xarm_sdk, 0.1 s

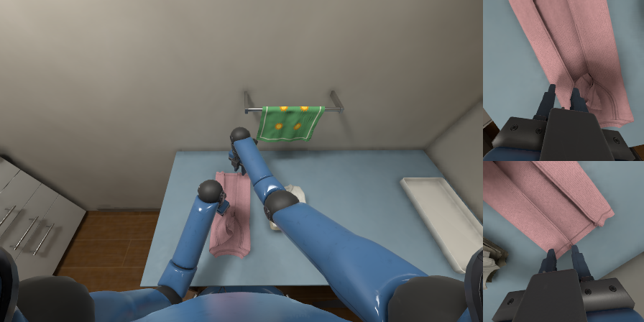R 630 6 67, 0 0 -100, 57 82 0, 32. L 434 95 66, 18 0 -98, -55 -83 -10, 32. Base. Head 0 52. Camera 106 0 801, 62 0 -78, 0 -100 0
right.set_servo_cartesian([630.0, 5.6, 66.8, 179.9, 0.1, 145.2])
right.set_gripper_position(289)
left.set_servo_cartesian([433.8, 94.7, 66.1, -174.1, -8.8, -34.7])
left.set_gripper_position(288)
base.move(0.0, 0.0, 0.0)
head.move(0.0, 51.6)

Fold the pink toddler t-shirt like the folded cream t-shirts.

right.set_servo_cartesian([630.3, -5.4, 67.6, 179.9, 0.0, 136.6])
left.set_servo_cartesian([463.7, 103.3, 67.3, -172.4, -8.3, -43.9])
base.move(0.1, -0.1, 0.0)
head.move(0.0, 51.8)
